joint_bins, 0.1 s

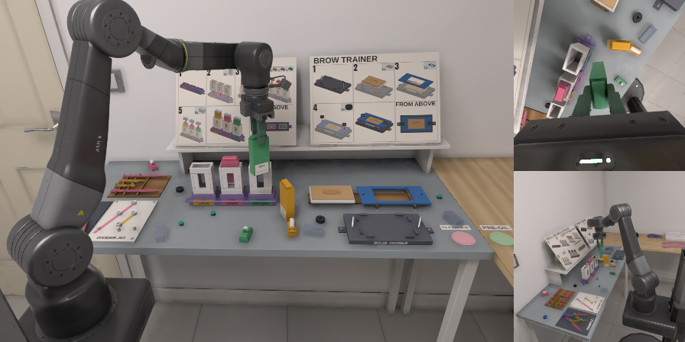R joints 36 37 63 0 81 23, 481 -383 1106, 0 0 -100, -86 -51 0, 25. Torso joints 485. Base. Camera -442 -462 1504, 87 8 -48, 7 -100 -5

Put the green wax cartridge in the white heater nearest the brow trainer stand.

126 131 121 128 133 144 0 128 128 128 128
